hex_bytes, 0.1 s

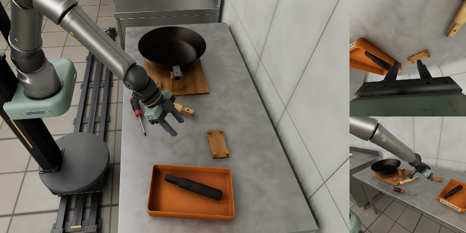R 10 689 548, 56 80 -19, 40 -6 91, 50. Base. Camera 801, 0 76 65, 100 0 0

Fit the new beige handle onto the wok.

8AA90C79081D7EE8098BF800800800
